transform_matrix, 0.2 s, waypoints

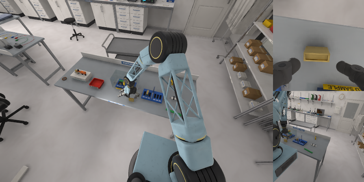R 537 460 77, -1 2 -100, -10 99 2, 65, tips 0 -45 171, 30 125 157, 0 43 172, -30 125 157. Base. Camera 10 226 963, 56 18 -81, 31 -95 0
matrix: -0.995 -0.100 -0.005 0.537 -0.100 0.995 0.023 0.460 0.003 0.024 -1.000 0.077; gripper: 0.065; thumb: 0.000 -0.045 0.171; index: 0.030 0.125 0.157; middle: 0.000 0.043 0.172; ring: -0.030 0.125 0.157
base: 0.000 0.000 0.000

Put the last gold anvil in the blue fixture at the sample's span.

matrix: -0.996 -0.092 -0.008 0.535 -0.092 0.995 0.030 0.458 0.005 0.031 -1.000 0.060; middle: 0.000 0.043 0.173
